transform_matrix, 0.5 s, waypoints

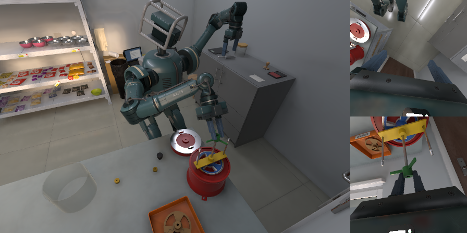R 596 -241 319, 62 -28 -74, 38 92 -3, 23. L 317 269 441, 0 0 -100, 0 100 0, 110. Base. Camera 764 -653 775, -52 54 -66, 72 70 1
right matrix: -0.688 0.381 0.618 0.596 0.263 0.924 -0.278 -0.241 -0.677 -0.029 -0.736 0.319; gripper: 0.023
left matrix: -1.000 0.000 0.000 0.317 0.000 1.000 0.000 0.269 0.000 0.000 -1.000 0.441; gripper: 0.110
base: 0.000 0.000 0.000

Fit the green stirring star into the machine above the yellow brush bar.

right matrix: -0.685 0.381 0.621 0.596 0.279 0.924 -0.259 -0.240 -0.673 -0.004 -0.740 0.306; gripper: 0.000
left matrix: -1.000 0.000 0.000 0.317 0.000 1.000 0.000 0.270 0.000 0.000 -1.000 0.441
